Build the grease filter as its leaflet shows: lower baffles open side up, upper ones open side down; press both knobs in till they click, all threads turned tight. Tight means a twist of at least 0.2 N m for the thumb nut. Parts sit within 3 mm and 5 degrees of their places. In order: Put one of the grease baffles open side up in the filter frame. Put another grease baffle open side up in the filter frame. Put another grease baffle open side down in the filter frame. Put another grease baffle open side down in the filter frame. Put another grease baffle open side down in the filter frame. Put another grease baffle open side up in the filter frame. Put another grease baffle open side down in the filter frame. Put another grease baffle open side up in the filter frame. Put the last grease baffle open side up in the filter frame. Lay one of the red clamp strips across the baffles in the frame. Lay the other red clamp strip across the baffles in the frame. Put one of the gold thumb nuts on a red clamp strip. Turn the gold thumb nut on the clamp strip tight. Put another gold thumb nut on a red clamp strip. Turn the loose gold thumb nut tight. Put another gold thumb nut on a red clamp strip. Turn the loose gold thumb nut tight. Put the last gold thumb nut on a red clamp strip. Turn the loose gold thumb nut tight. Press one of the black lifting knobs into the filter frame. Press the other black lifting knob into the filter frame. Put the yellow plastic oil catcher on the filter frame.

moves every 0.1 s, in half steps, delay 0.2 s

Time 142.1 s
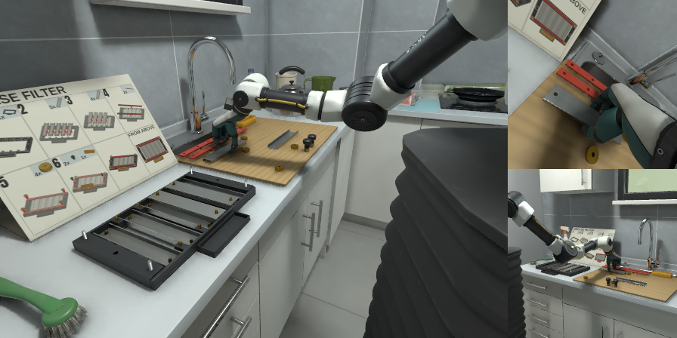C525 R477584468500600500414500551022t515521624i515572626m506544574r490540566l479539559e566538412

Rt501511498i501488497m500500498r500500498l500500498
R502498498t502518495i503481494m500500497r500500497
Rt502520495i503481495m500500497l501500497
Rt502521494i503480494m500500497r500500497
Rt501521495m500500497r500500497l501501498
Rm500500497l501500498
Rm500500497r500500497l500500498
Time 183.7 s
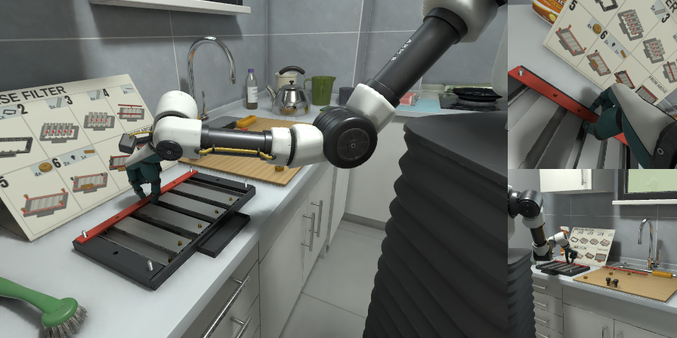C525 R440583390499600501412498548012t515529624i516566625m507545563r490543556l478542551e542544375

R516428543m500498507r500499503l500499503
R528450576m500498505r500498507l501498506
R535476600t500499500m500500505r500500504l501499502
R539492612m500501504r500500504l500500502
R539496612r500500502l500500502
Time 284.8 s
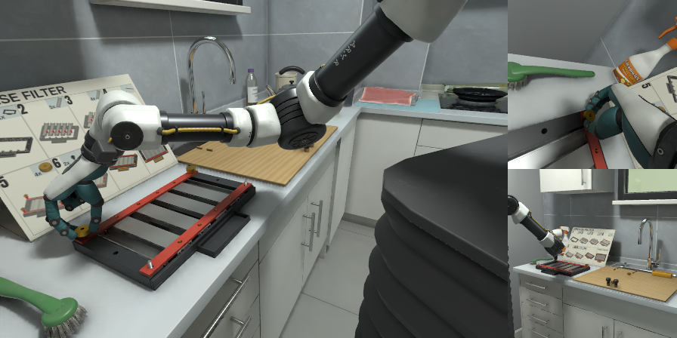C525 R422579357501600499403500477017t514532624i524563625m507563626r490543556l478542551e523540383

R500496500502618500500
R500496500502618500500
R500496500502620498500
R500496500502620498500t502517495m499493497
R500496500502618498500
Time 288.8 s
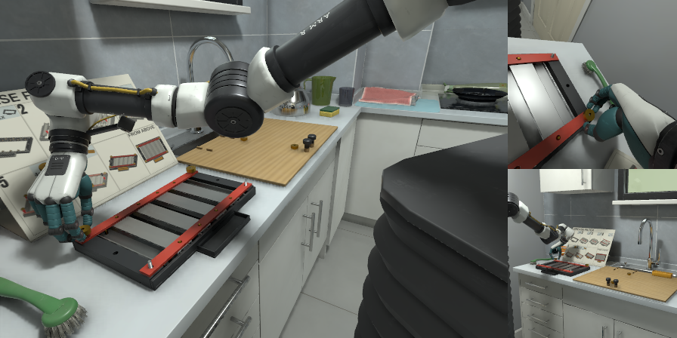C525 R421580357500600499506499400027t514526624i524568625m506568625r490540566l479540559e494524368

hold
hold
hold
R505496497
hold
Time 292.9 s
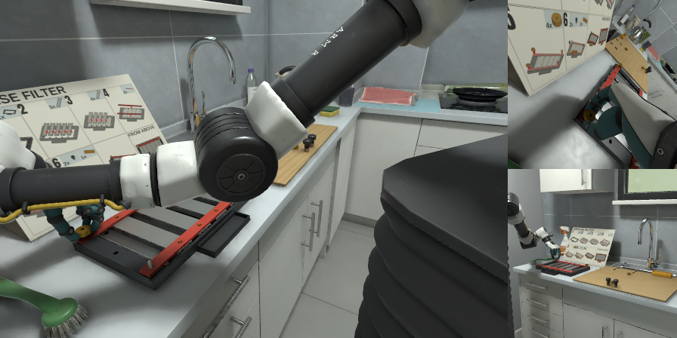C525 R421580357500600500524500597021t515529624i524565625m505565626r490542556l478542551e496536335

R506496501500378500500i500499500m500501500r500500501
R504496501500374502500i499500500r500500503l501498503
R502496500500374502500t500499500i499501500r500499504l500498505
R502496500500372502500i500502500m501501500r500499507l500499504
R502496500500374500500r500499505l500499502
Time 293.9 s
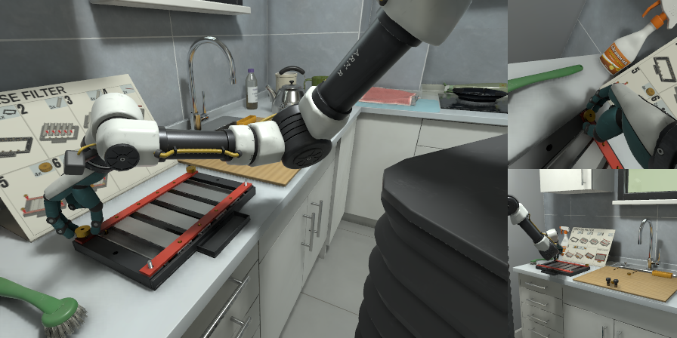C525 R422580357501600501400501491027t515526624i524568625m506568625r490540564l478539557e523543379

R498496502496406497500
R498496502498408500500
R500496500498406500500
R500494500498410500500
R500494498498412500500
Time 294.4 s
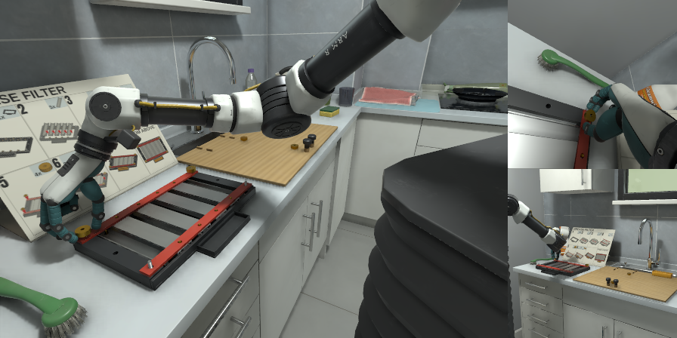C525 R422580357500600501438501422027t515526624i524568625m506568625r490540566l479539559e514532385

R500494498500414500500
R503494496500430500500
R505494495500460500500
hold
hold
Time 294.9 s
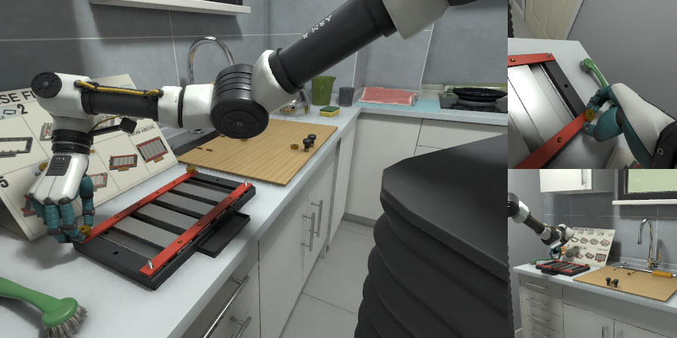C525 R421580357500600499502499400027t514526624i524568625m506568625r490540566l479539559e495525369

hold
R504496501
hold
R504496499500502500500t500504500i500496500m500495500
R504496499500504500500
R504496501502518500500i500496500m500495500
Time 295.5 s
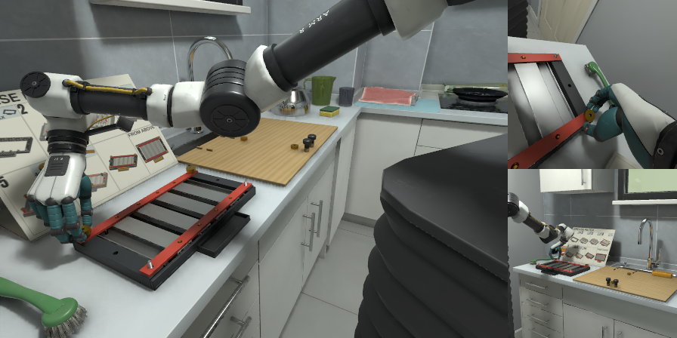C525 R421580357500600500508500400027t515526624i524568625m506568625r490540566l479539559e493524367

R504496501502538500500t501499500i500496500m500495500
R504496503500564500500i500501500m500495500
R506496503500584500500t501504499i500498499m500498499
R506496501500596500500t501512497i499495498m499495497r500500498l500500498
R506496499500596500500t502519495i498490497m499491495r500500497
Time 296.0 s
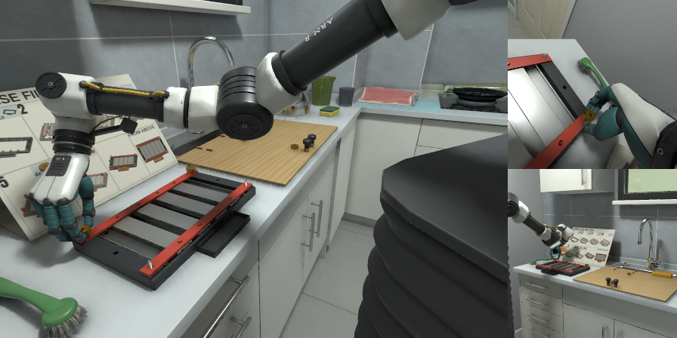C525 R421580357501600501485501401021t515528624i524564626m507563626r490540566l479539559e501528374

R504496499500596502500t502517495m499489495l501500497
R502496498500594502500i498490497r500500497
R502494498500594502500t502516495r500500497l501501498
R502496498500594502500l500500498
R502496498500600502500r500500497l500500498
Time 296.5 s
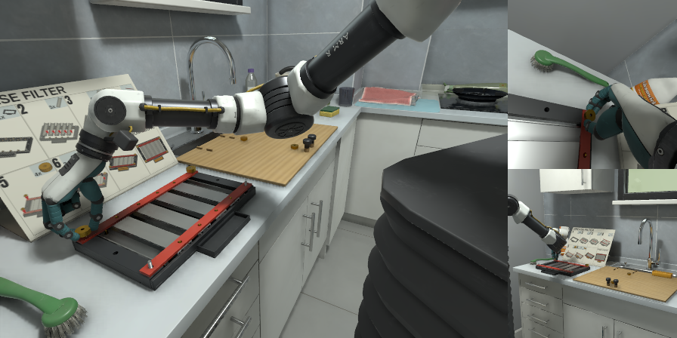C525 R422580357501600500421501439017t515532623i523564625m506563625r490540563l479539556e518534387

R502496498502610502500
R502494498502618500500r500501497l500501498
R502496498502624500500
R500496498502626500500
R500496498502628498500m500491496r499501498l500501498
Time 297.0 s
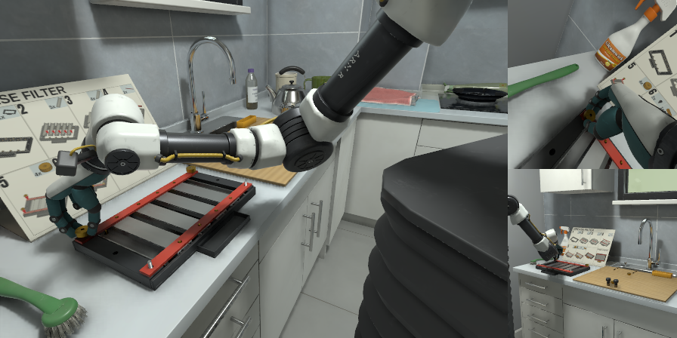C525 R422580357500600499402500520017t515531624i523563625m506563625r491540559l479540553e523547372

R502494498502626498500
R502494498502628498500
R502494498502624498500t501517494r500502499
R500494498502622498500t500514495i499493498m500493497
R502494498502602498500t501517494i499491497m500492496
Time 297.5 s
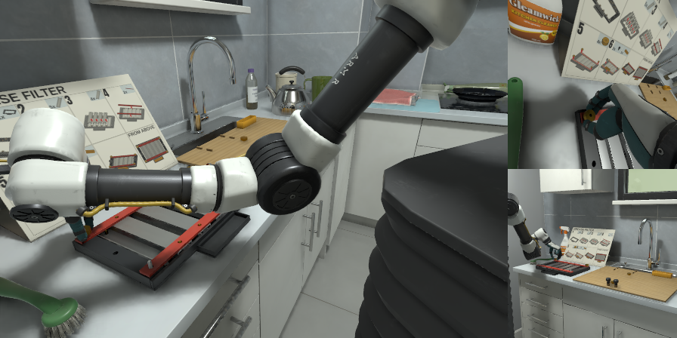C525 R422580357499600498467501594017t515531624i523563625m506562625r490542556l478542551e510547344

R504494499502562498500i499492498m500492497
R504494499t502516495
R504494499500504500500t502511497i499495499m500494498
hold
Ri499494498
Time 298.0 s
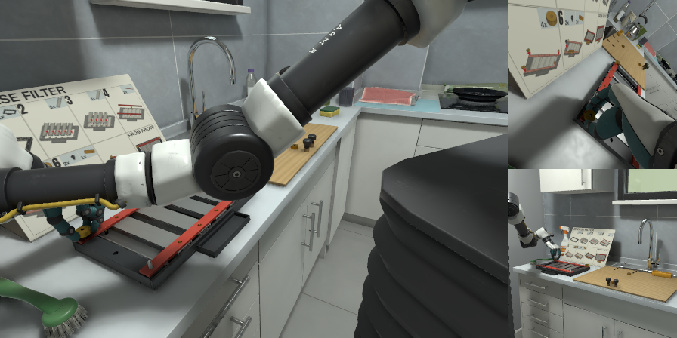C525 R422580357500600500533500594017t514531623i524563625m506563625r490543556l478542551e494534334

Rt501510497i499495498m500494498
R502494498500498500500t500504499i500498499m500498499
R502496498500494500500t500499500i500501500m500501500
R502496498500476500500t500497500i500503500m500503500
R504496501500454500500t500496500i500503500m500503500
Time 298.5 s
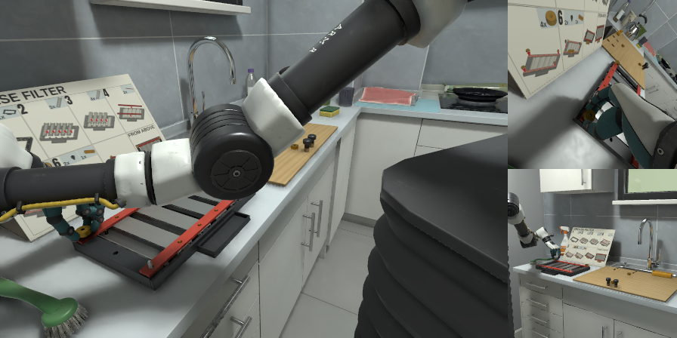C525 R422580357500600500533500595018t515530624i524564625m507564626r490543556l478542551e494534334

R504496501500422500500
R504496501500396502500t500499500i500502500m500503500
R504498501500380502500t500499500m500502499r500499502l500499501
R504496501500376500500r500498506l500498505
R504496501500374500500t500499501r500498504l500499504
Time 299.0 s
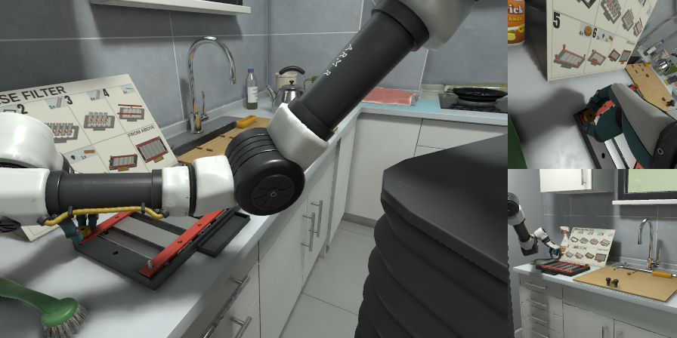C525 R422580357500600500477500597026t515527624i524568625m507568626r490543556l478542551e505544340

R502496500500374500500r500498507l501499506
R502496500500372502500m500499500
R502496498498372502500r500500504l501499504
R502496498498380500500r500500502l500500502
R502496498498388500500
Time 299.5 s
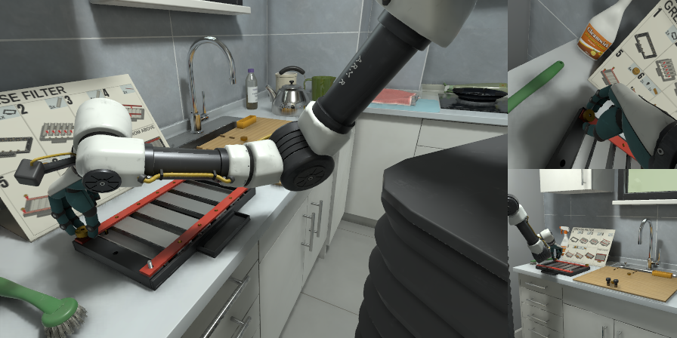C525 R422580357500600501405500530028t514526625i524568625m507568625r490540564l479539558e521549365

R500494500496396499500r500500501
R500496500496402499500
R498494502498406500500
R500496502498408500500
R498494502498406500500
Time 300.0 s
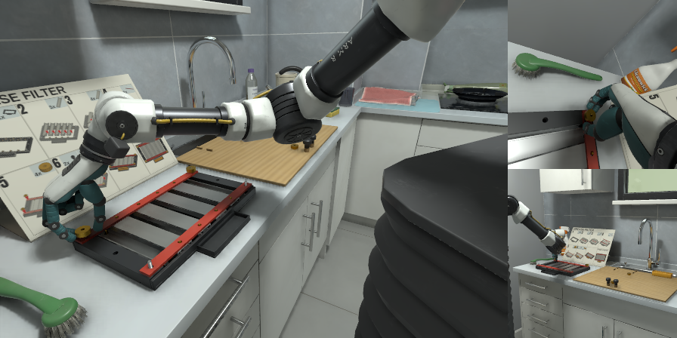C525 R422580357501600501417501445027t514526625i524568625m507568625r490540566l479539559e520536386

R500496500498406500500
R501494496498410500500
R501496496498414500500
R501494496500420500500
R505494497500446500500
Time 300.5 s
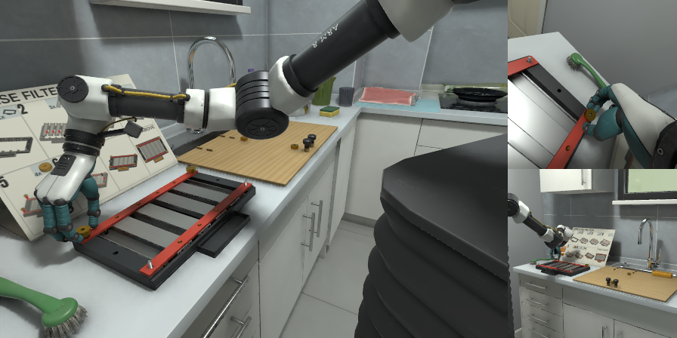C525 R422580358500600500477500403027t514526625i524568625m507568625r490540566l479539559e505530379

hold
R506496501
hold
hold
R502496498500502500500t501506500i500496500m500496500
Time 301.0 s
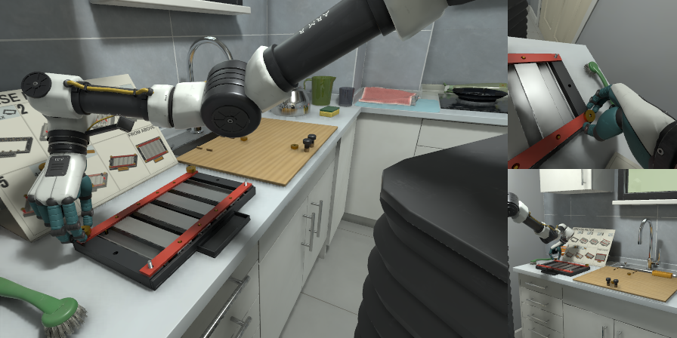C525 R422580357500600500508500400027t514526625i524568625m507568625r490540566l479539559e494525367

R502496500500508500500
R502496500500528500500t500506500i500496500m500496500
R504496501502550500500t500500499i500496500m500496500
R506496501502574500500i499500500m500495500
R506496501500590500500t501505499i499498500m500499500
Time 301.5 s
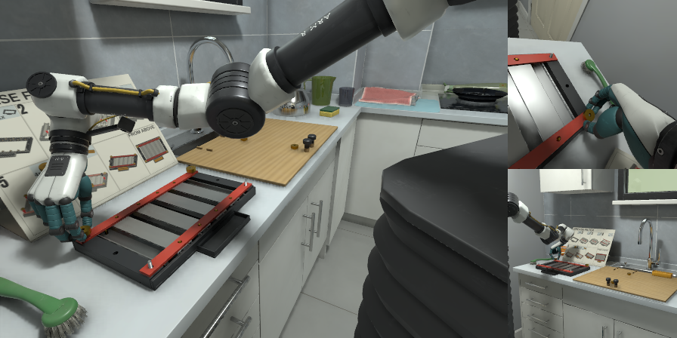C525 R421580357500600500497500400020t515530625i524565625m507564625r490540566l479539559e495526369

R506496501500598500500t502513497i499495498m499496498r500500498l500500499
R504498501500598502500t502519495i499491497m499492496r500500497l501500497
R502496498500596502500t502520494i499489497m499489495
R503496496500594502500i498490497r500500497
R503496496500594502500r500500497l501500498
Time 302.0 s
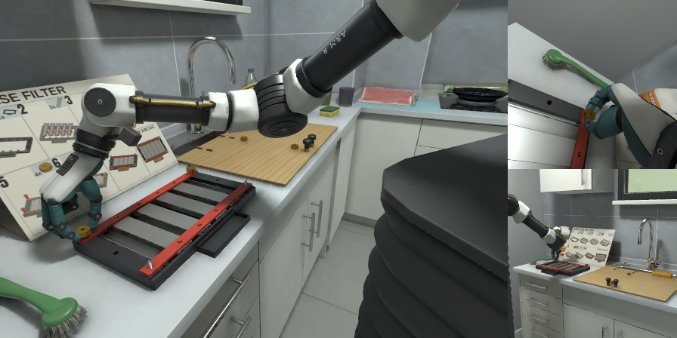C525 R422580358501600501431501428017t515532624i524564625m506564625r490540564l479539558e514532385

R503496496500596502500l500500498
R500496498500606502500r500500497l500500498
R500496498500614500500l500500498
R500496498502622500500m500491496r500501497l500501498
R500496498502626500500
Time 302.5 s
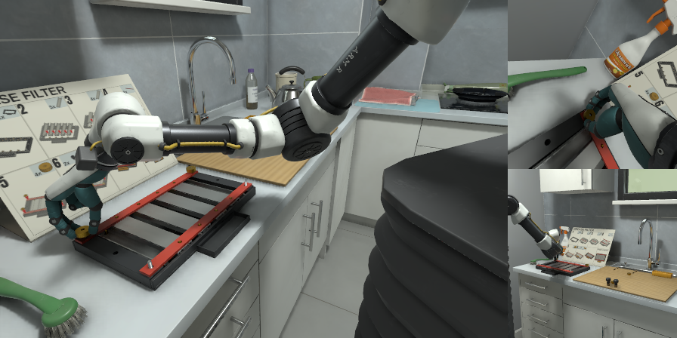C525 R422580357500600499400500501017t514532624i524564625m506563625r490540560l479539554e523542380

R500496498502628498500
R500496498502626498500r499501498l500501498
R500496500502628498500
R500496500502626498500
R500496500502624498500t503520493r500502499l500501499
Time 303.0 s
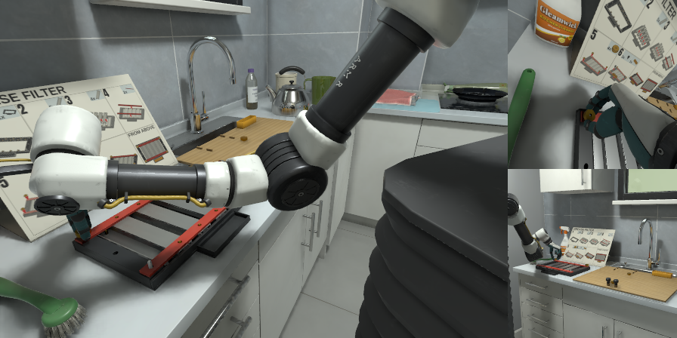C525 R422580357499600499448501585017t514532624i524564625m506563625r490541557l478541552e515550351

R502494500502618498500
R502494500502584498500
R504494501500540498500
hold
hold
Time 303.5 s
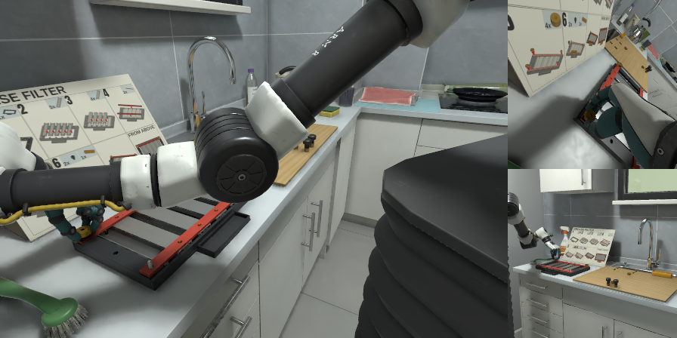C525 R421580357499600500531500595017t513532624i523563625m506563625r490543555l478542550e496535335

R504496501500498498500t504517494i499493498m500493497
R504496501500492498500t501507498i500497499m500497499
R504496501500472498500t500499500i500501500m500501500
R504496501500448498500t500497500i500503500m500503500
R504496501500416500500t499496500i500504500m500505500
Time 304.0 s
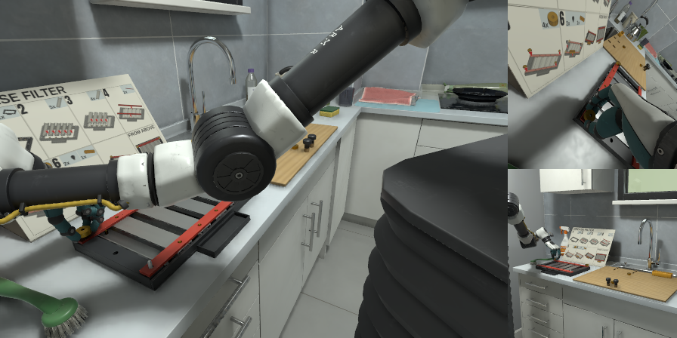C525 R422580357499600500530500596018t513531624i524564625m506564625r490543555l478542550e495535334

R504498501500392500500i500504500
R504498501500378500500i500501500m500501500
R504496499500374500500
R504496499500372500500t501498500r500498502l500499502
R502496498498374500500t501499500r500498504l500498504
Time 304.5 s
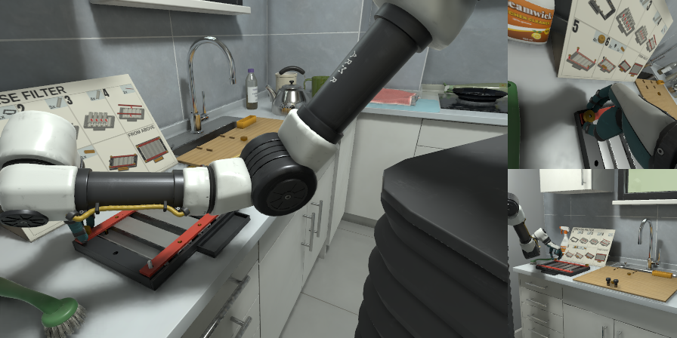C525 R422580357500600500454500589026t513527624i524568625m506568625r490543555l478542550e510548344

R502496498498374500500t502499500l501497504
R502496498498376500500i500501500m500501500r500499507l500499504
R502496498498380502500r500499505l501500503
R502496500498388502500r500499504l500500503
R500496500496398499500r500500502
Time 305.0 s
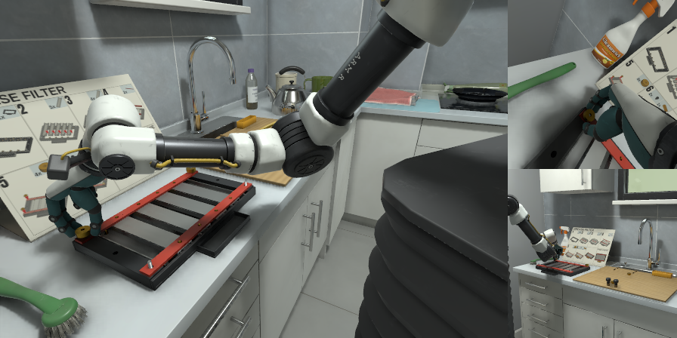C525 R422580357501600501400501506027t515525624i524567625m506568625r490541562l478540555e523547372

R500496500496402499500r500500502l500500502
R498496500496406499500
R500496500498406500500
R500496500498408498500l501500501
R500494498498408500500
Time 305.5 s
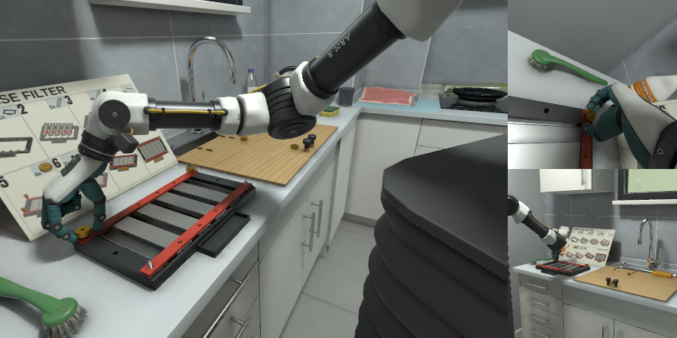C525 R422580357500600501428501430028t515525624i524568625m506568625r490540566l478540559e518534387

R500494498498412500500
R500494498500416500500
R501494496500424500500
R503494494500450500500
hold
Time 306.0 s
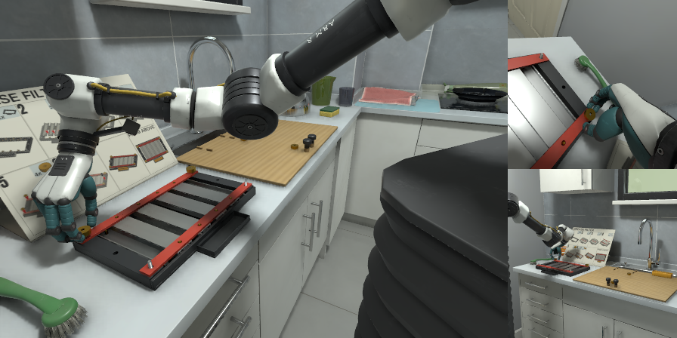C525 R421580358500600500492500400028t515525624i524568625m506568625r490540566l479540559e501528374

hold
hold
R504496501500500500500
hold
Rt500505500i500496500m500495500
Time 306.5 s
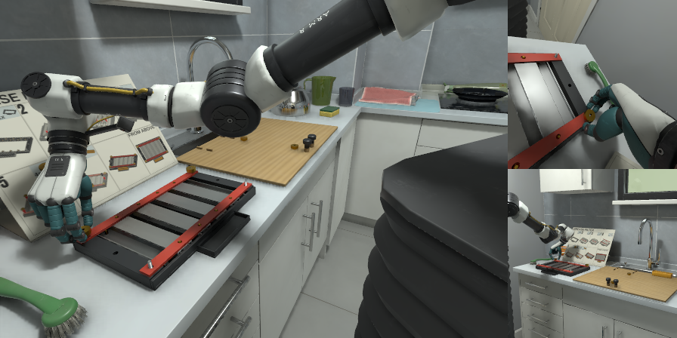C525 R421580357500600500508500400028t515525624i524568625m506568625r490540566l479540559e494524367

R504496499500502500500
R504496499500510500500t500505500i500496500
R504496501502530500500t500502500i500496500m500495500
R504496501502554500500t500501500i499500500m500499500
R506496501500576500500t501508498i499497499m500497499r500500499l500500499
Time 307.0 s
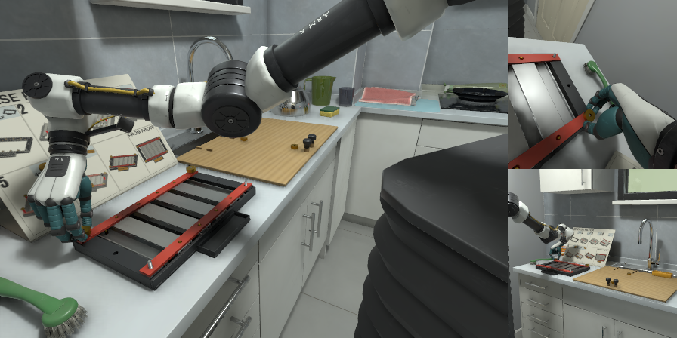C525 R421580357500600500504500400020t515529625i524565625m506564625r490540566l479540559e494525367

R506496501500592500500t502516495i499493498m500494497r500500497l500500497
R504496501500598502500t503520493i499490497m500491496
R504496499500598502500t503517494m499490495r500500497
R505494497498596502500t503517495i498489497m499489496r500500497l501501498
R503494496500594502500l501501498
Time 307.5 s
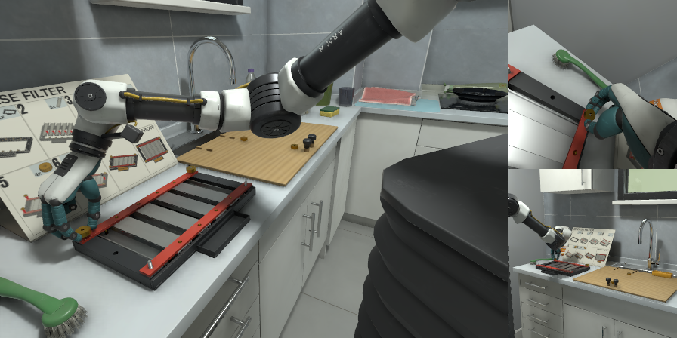C525 R422580358501600501441501419017t514532624i524564625m507564625r490540563l479540557e511532383

R503494496500594502500t503517494r500500497l500501498
R503496496500596502500t503518494r500500497l500500498
R502496498500606502500
R500496498502616500500r500501498l500501498
R500496498502622500500
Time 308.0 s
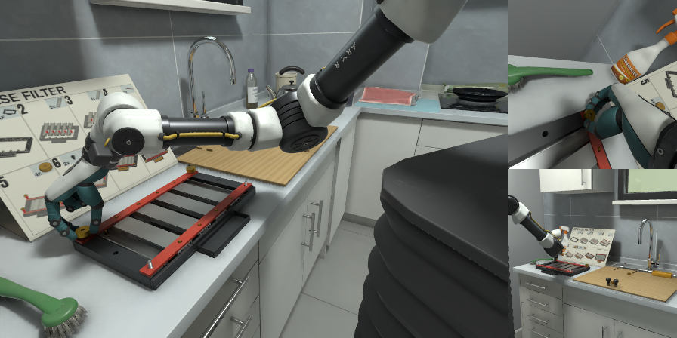C525 R422580357500600499401500483016t514532624i524564625m506563625r490540559l479541554e523540384

R500494498502626498500
R500494498502628498500m500491496r499501499l500500499
R500496498502628498500
R500494498504628499500
R500494498504628499500r500501499
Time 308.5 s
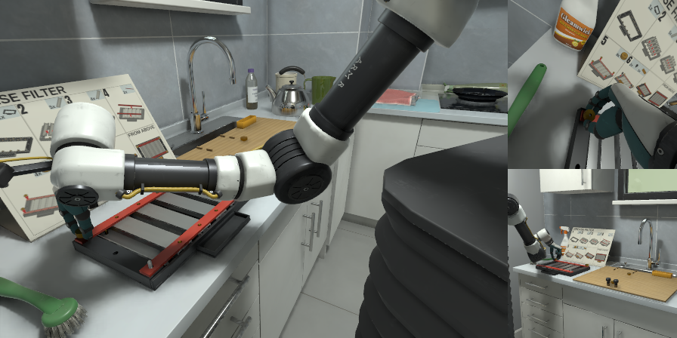C525 R422580357500600498433501574016t515531624i524563625m506562625r490541557l478542552e518550356

R500494498502622498500
R500494498502614500500
R502494498502580498500
R502492500502540498500
hold
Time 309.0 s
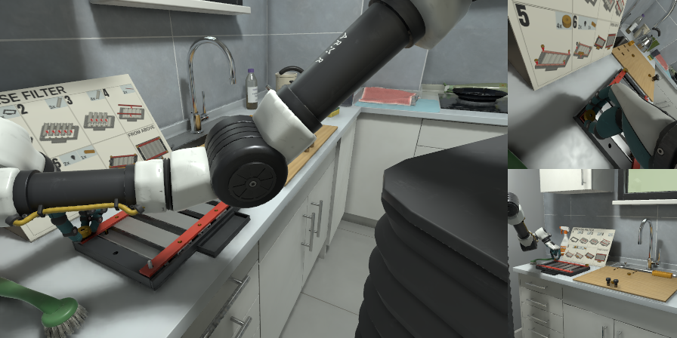C525 R422580357499600500524501597016t514531624i524563625m506562625r490542556l478541551e499538336

R504494501t504514496i499494498m500493497r500501499
Rt504515496i499493498
Rt504517494i499492497m500492496
R502494500500498500500t502511497i499495499m500495498
R502494500500496500500t500502500i500499500m500499500
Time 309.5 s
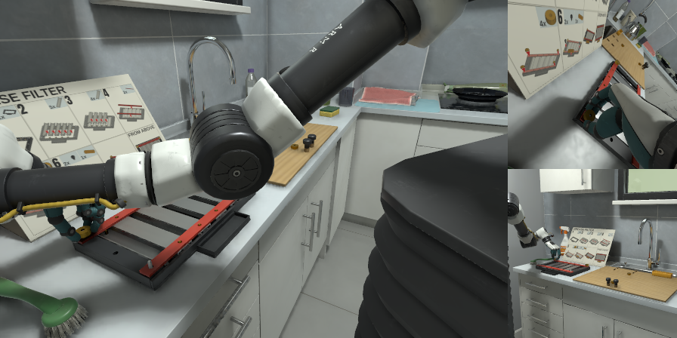C525 R422580357500600500533500594017t514531624i524563625m506562625r490543556l478541551e494534334

R502494500500486500500t500498500i500502500m500502500
R502496498500466500500t500497500i500504500m500504500
R502498498500440500500t500497500i500504500m500504500
R504498499500410500500m500503500
R504496501500388502500t500498500m500502500r500498502l500499502
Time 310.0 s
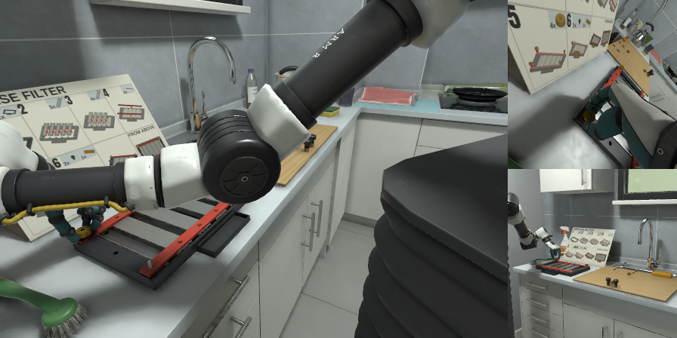C525 R422580357500600500519500598023t514528624i524566625m506565625r490543556l478541551e496536335

R506496501500376502500t501499500r500497504l501497503
R504496501500374500500r500498506l501498505
R504496499500374500500
R502496498500374500500
R502498498498372502500r500500502l500500502
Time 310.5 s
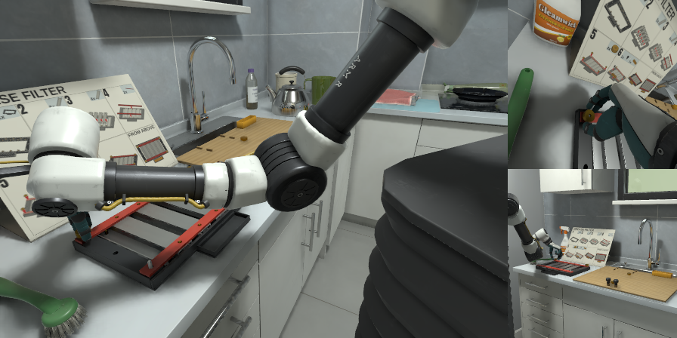C525 R422580357500600500432500574027t515526625i524568626m506568625r490540561l479539555e515550350

R502496498498376502500r500500502
R502496500498382500500r500500502l500500502
R502496500498390500500r500500502
R500496500496400499500r500500502l500500502
R500496500496404499500
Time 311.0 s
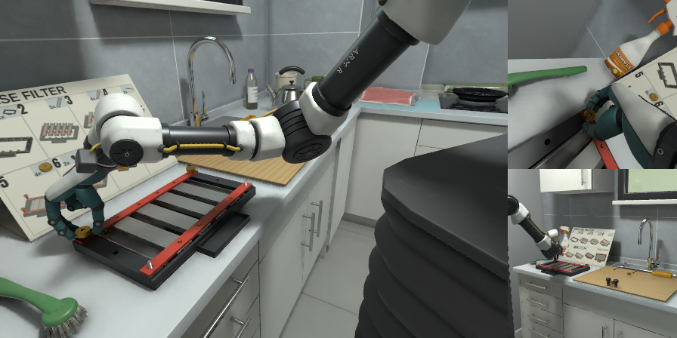C525 R422580357500600501402501482027t515526625i524568626m506568625r490541564l478539558e523543379

R498496500498406500500r500500501
R498496500498406500500
R500494500498408498500
R500494498498410500500
R500494498498414500500
